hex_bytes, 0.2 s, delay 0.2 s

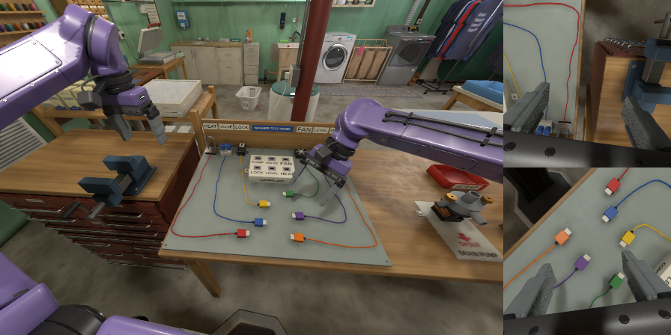R 158 369 297, -35 92 -18, -75 -16 64, 87. L -288 249 384, 0 100 0, -99 0 17, 94. Base. Camera 525, 0 69 73, 100 0 0

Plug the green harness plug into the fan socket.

69786F87F6BD977A6A774800800800800800800000800800800
